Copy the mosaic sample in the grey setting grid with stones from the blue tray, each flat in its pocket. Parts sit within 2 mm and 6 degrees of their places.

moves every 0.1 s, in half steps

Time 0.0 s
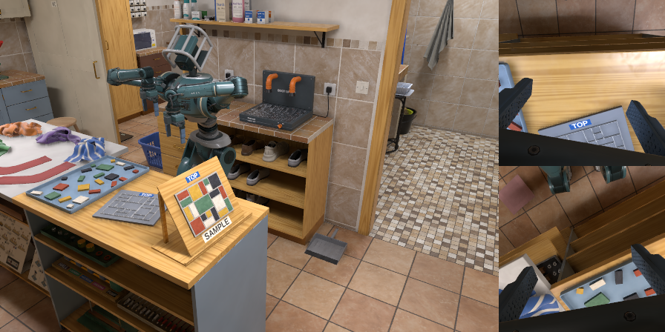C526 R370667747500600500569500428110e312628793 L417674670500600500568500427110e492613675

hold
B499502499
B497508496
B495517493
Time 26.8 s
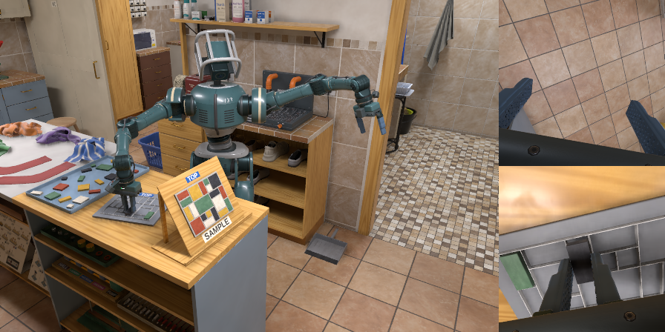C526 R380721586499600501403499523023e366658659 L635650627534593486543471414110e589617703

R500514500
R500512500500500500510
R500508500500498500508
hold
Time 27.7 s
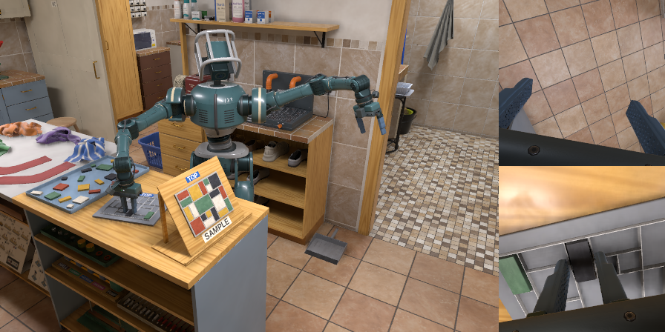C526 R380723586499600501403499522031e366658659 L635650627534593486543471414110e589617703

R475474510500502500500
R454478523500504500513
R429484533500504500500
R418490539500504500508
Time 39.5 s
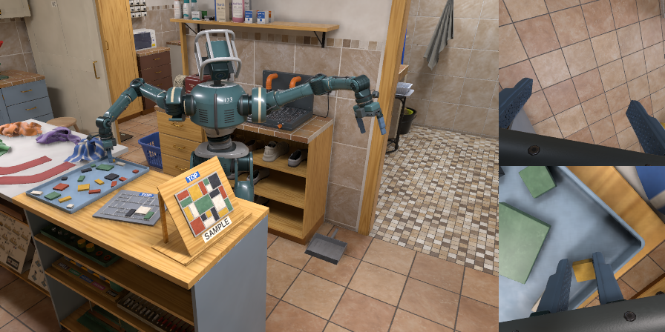C526 R315726719500600501459499591023e350639776 L635650627534593486543471414110e589617703

hold
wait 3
R500492500
R502482496
R506470487
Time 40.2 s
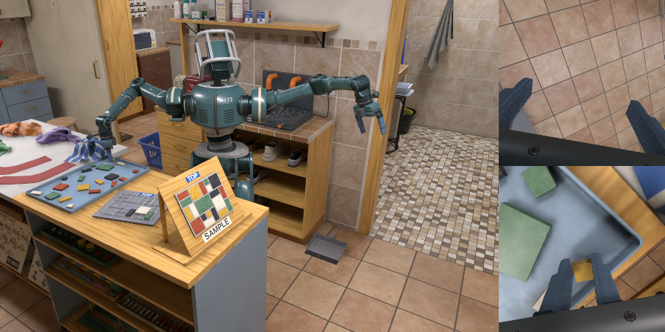C526 R315725719500600501459499591023e350638777 L635650627534593486543471414110e589617703

R512462475e496496494
R523464451502494501500e484500482
R533472429500488500500e474500470
R541484413500484500500e462504453
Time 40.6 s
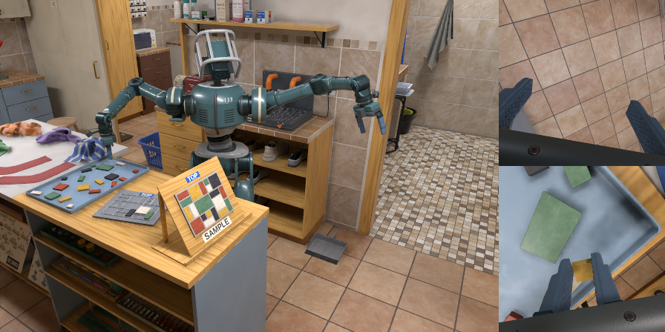C526 R318718711500600502457498590023e347637773 L635650627534593486543471414110e589617703

R543494403500482500500e454512438
R545500400501480498500e449518425
R545500400500480500500e453520422
R544500401500482500500
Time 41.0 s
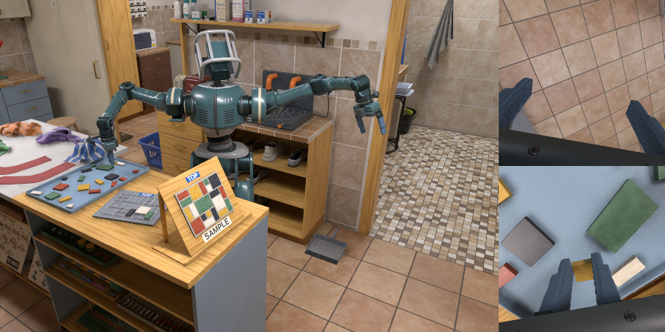C526 R328716689500600502444498583023e338640759 L635650627534593486543471414110e589617702

R547500401498482499500
R547500401498480499500
R545500400500480500500
R545500400500480500500
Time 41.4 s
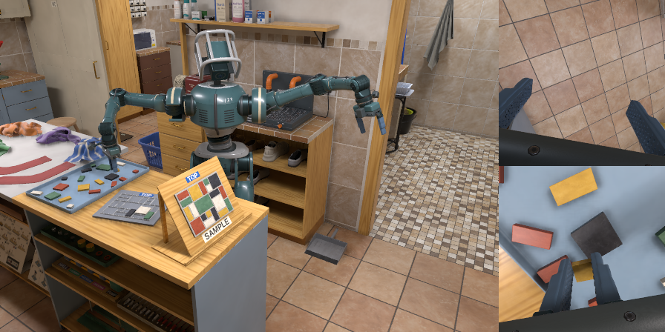C526 R338716668500600502433498574023e330644740 L635650627534593486543471414110e589617703

R544500401500482500500
R547500401498480499500
R545500400498480499500
R544500401499480502500
